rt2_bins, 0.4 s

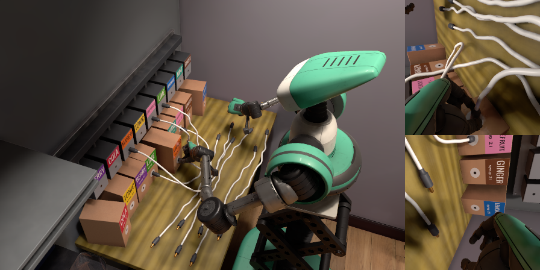R 394 -405 112, 2 -74 -67, 100 3 0, 15, tips 15 26 124, 15 69 125, 7 43 74, -10 41 66, -21 39 59. L 541 -44 59, 74 14 -66, 0 98 21, 3, tips 15 -35 125, 17 -61 126, 6 -45 62, -10 -43 56, -22 -41 51. Base. Camera 44 982 1264, 27 -68 -68, -93 -37 0

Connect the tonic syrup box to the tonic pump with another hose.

0 128 128 128 128 128 128 215 128 128 128 128 128 128 128 128 128 128 128 128 128 128 128 163 129 128 128 128 128 255 128 128 128 128 128 128 128 128 128 128 128 128 128 128 128 128 128 128
